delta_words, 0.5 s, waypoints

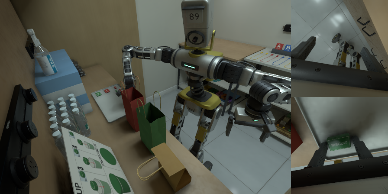R -145 657 835, 0 100 0, -53 0 85, 63. L 352 501 397, 0 100 0, -95 0 32, 110. Base. Camera 1574, -5 57 82, 100 9 0

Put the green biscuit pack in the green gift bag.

R right 0 tipleft 1 close 18 L right 0 B500500500
